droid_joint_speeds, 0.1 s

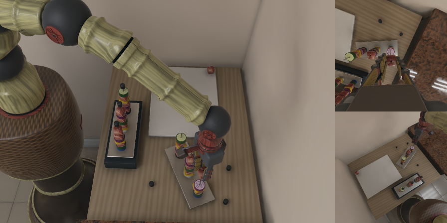R joints 31 22 48 52 1 57 -44, 621 -349 207, 1 1 -100, 23 -97 0, 29. Torso joints 354. Base. Camera 439 -770 1138, 9 58 -81, 99 -13 1

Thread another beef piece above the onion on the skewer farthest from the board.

[0.00, 0.06, 0.02, -0.01, 0.00, -0.07, 0.00, 0.79, 0.000, 0.000, 0.000, 0.00]
